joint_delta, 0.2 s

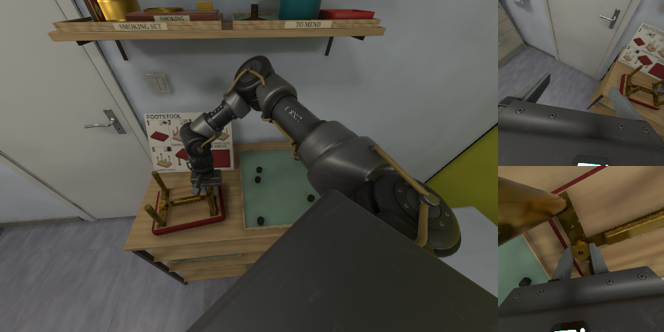R joints 101 20 -129 98 -54 5 -156, 523 -199 902, 0 -1 -100, 61 80 -1, 31. L joints 2 108 26 138 -55 -6 -47, 473 393 1266, 79 -17 -59, -27 -96 -9, 110. Torso joints 790. Base. Head -41 46. Camera 111 -53 1487, 52 -45 -72, -66 -76 0

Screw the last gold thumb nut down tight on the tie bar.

R493502512495489499572494 L500500500499500500499500 B500500500 E500500
